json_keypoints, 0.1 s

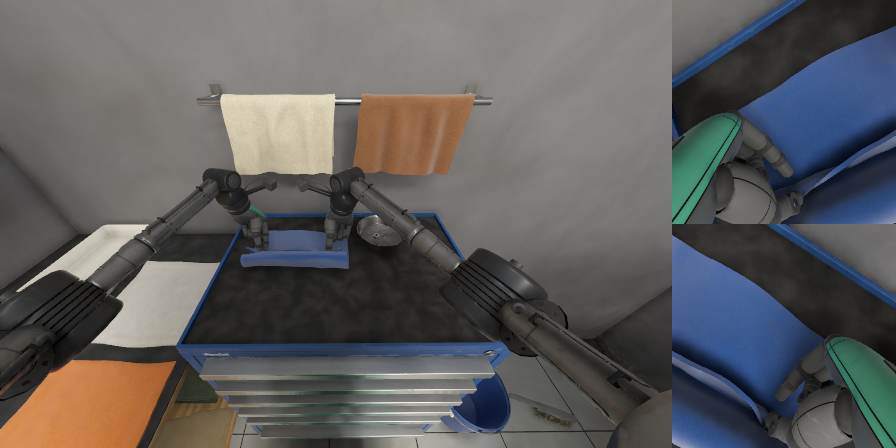R 564 21 131, -45 17 -88, 89 0 -46, 4, tips 15 33 124, 16 61 125, 6 44 74, -10 40 66, -22 39 59. L 569 208 131, -46 -17 -87, -89 2 46, 7, tips 15 -31 124, 16 -61 125, 7 -44 71, -10 -40 63, -21 -39 57. Base. Head 0 36. Camera 100 0 579, 79 0 -61, 0 -100 0
{"right": {"points": [618.8, 0.8, 235.8, 553.4, 20.9, 136.5, 575.1, 20.8, 125.2], "thumb": [15.1, 32.9, 124.1], "index": [15.6, 60.9, 125.3], "middle": [6.1, 43.7, 74.4], "ring": [-10.0, 40.1, 66.0], "little": [-21.5, 39.2, 59.5]}, "left": {"points": [623.8, 228.6, 235.6, 557.0, 208.1, 137.1, 580.6, 207.7, 124.8], "thumb": [14.5, -30.6, 124.5], "index": [15.8, -60.5, 125.5], "middle": [6.8, -43.9, 70.9], "ring": [-9.6, -39.6, 63.4], "little": [-21.5, -38.7, 57.2]}, "base": [0.0, 0.0, 0.000], "head": [-0.001, 0.629]}

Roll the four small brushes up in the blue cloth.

{"right": {"points": [619.0, 0.9, 236.4, 553.5, 21.0, 137.1, 575.6, 20.9, 125.7], "thumb": [15.0, 32.3, 124.2], "index": [15.7, 61.5, 125.1], "middle": [6.0, 43.8, 74.5], "ring": [-10.0, 40.1, 66.2], "little": [-21.3, 39.2, 60.1]}, "left": {"points": [624.0, 228.6, 236.1, 557.2, 208.1, 137.7, 580.8, 207.7, 125.3], "thumb": [14.7, -31.3, 124.0], "index": [15.6, -61.6, 125.8], "middle": [5.8, -43.9, 72.9], "ring": [-9.6, -39.6, 65.4], "little": [-21.4, -38.7, 59.2]}, "base": [0.2, 0.0, 0.000], "head": [-0.003, 0.629]}
